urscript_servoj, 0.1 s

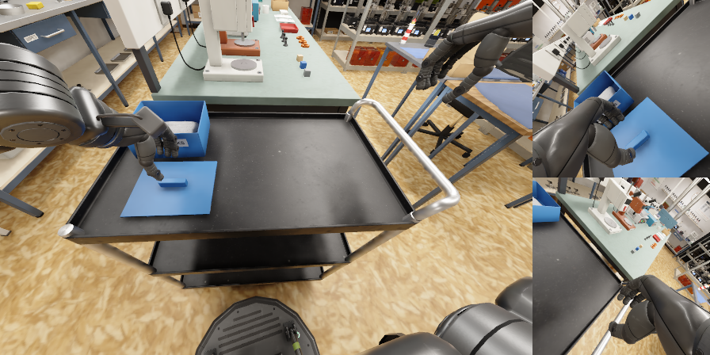R joints 150 82 -94 99 96 -96 14, 426 -452 1083, 0 0 -100, 100 9 0, 40, tips 15 19 124, 21 75 125, 4 74 126, -13 75 122, -28 77 109. L joints 116 45 -85 121 -106 77 -121, 486 102 935, 1 0 -100, -94 34 0, 53, tips 15 -13 125, 21 -80 125, 4 -81 126, -13 -81 122, -28 -83 109. Torso joints 158. Base. Head -16 40. Camera 175 -24 1229, 59 -21 -78, -26 -96 5
servoj([2.6181, 1.4315, -1.6385, 1.7312, 1.6719, -1.6814, 0.2393]) # right
rq_move(148) # right
set_thumb([0.015, 0.019, 0.124]) # right
set_index([0.021, 0.075, 0.125]) # right
set_middle([0.004, 0.074, 0.126]) # right
set_ring([-0.013, 0.075, 0.122]) # right
set_little([-0.028, 0.077, 0.109]) # right
servoj([2.0220, 0.7826, -1.4916, 2.1079, -1.8425, 1.3506, -2.1081]) # left
rq_move(115) # left
set_thumb([0.015, -0.013, 0.125]) # left
set_index([0.021, -0.080, 0.125]) # left
set_middle([0.004, -0.081, 0.126]) # left
set_ring([-0.013, -0.081, 0.122]) # left
set_little([-0.028, -0.083, 0.109]) # left
set_torso([0.158])
set_base([0.000, 0.000, 0.0000])
set_head([-0.2729, 0.6974])

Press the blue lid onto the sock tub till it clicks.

rq_move(149) # right
set_index([0.021, 0.074, 0.125]) # right
servoj([2.0071, 0.7867, -1.4989, 2.1224, -1.8618, 1.3437, -2.0964]) # left
rq_move(136) # left
set_thumb([0.015, -0.018, 0.125]) # left
set_index([0.021, -0.075, 0.125]) # left
set_middle([0.004, -0.076, 0.126]) # left
set_ring([-0.013, -0.076, 0.122]) # left
set_little([-0.028, -0.078, 0.109]) # left
